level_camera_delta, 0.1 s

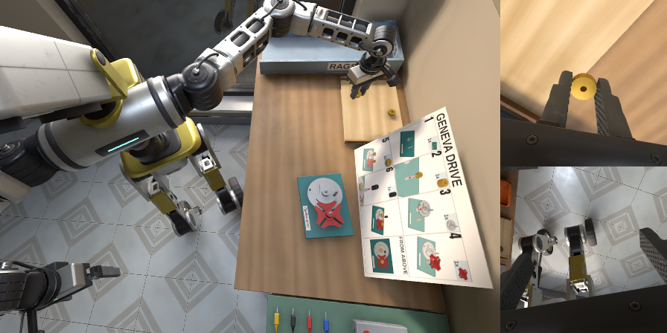R -435 589 -34, 0 100 0, -91 0 -42, 110. L 304 708 559, 0 100 0, -93 0 -37, 25. Base. Camera 824, -9 92 39, 99 10 0

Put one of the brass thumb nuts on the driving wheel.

R500500500 L482500451500471500476 B500500500
